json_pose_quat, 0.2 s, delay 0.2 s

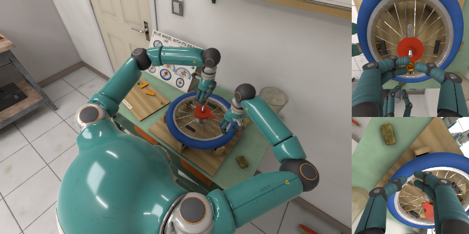R 490 -124 156, -1 0 -100, -77 64 1, 13, tips 0 -16 146, 12 15 147, -12 14 147. L 519 50 213, 0 -1 -100, 100 0 0, 10, tips 0 16 129, 12 -8 130, -12 -13 131. Base. Camera -11 -248 820, 46 42 -78, 68 -74 0
{"right": {"position": [0.490, -0.124, 0.156], "rotation": [0.004, 0.427, -0.904, -0.003], "gripper": 0.013, "thumb": [0.000, -0.016, 0.146], "index": [0.012, 0.015, 0.147], "middle": [-0.012, 0.014, 0.147]}, "left": {"position": [0.519, 0.050, 0.213], "rotation": [0.007, 0.705, 0.709, -0.003], "gripper": 0.010, "thumb": [0.000, 0.016, 0.129], "index": [0.012, -0.008, 0.130], "middle": [-0.012, -0.013, 0.131]}, "base": [0.000, 0.000, 0.000]}

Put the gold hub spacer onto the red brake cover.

{"right": {"middle": [-0.012, 0.015, 0.147]}, "left": {"position": [0.520, 0.051, 0.207], "gripper": 0.000, "thumb": [0.000, 0.014, 0.128], "index": [0.012, -0.007, 0.130], "middle": [-0.012, -0.010, 0.130]}}
